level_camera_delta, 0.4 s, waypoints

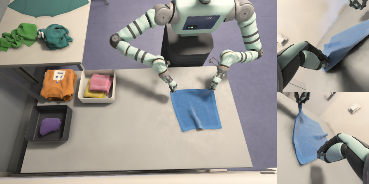R 184 964 465, 14 97 -18, 62 -23 -75, 0, tips 12 35 104, 18 45 105, 3 43 105. L 427 960 471, -14 94 -32, 39 35 85, 0, tips 12 -36 104, 19 -39 104, 2 -46 106. Base. Camera 1797, -3 91 42, 100 3 0

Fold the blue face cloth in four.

R502519511504489504512t501492501i500506500m500508501 L499509501500501500500t502484493i498507497m501507497 B500500500
